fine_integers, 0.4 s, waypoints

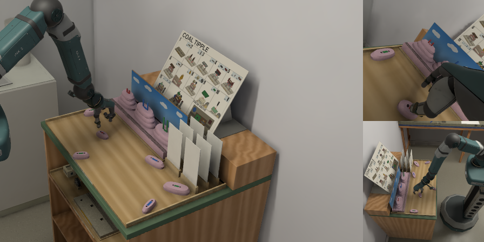R 552 253 70, 1 6 -100, 93 36 3, 29, tips 15 17 124, 15 77 126, 7 44 74. Camera -8 -1338 1161, 42 73 -54, 89 -46 7
55220,25297,6950,-17547,-25679,-837,2866,1484,1674,12449,1464,7700,12585,653,4379,7402

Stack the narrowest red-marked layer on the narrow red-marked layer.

53713,23829,4890,-17473,-25926,-708,2949,1494,1594,12447,1457,7759,12590,651,4375,7408
